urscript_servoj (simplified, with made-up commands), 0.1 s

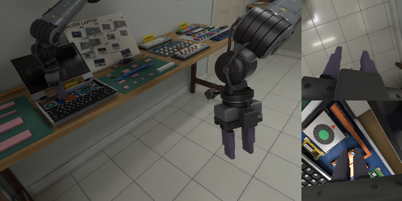R joints 81 25 -129 34 -56 29 -27, 622 -413 28, 0 0 -100, -67 -74 0, 13. L joints 65 30 -67 53 -75 -39 149, 646 334 69, 21 22 -95, 72 -69 0, 41. Torso joints 455. Base. Camera 1020 337 446, -69 -47 -55, -51 86 -8
right: servoj([1.4212, 0.4277, -2.2600, 0.5853, -0.9777, 0.5134, -0.4728])
right: rq_move(221)
left: servoj([1.1334, 0.5186, -1.1621, 0.9284, -1.3034, -0.6839, 2.6006])
left: rq_move(144)
set_torso([0.455])
set_base([0.000, 0.000, 0.0000])

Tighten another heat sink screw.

right: servoj([1.4248, 0.4212, -2.2859, 0.5823, -0.9632, 0.5336, -0.9291])
set_base([0.000, 0.000, 0.0002])
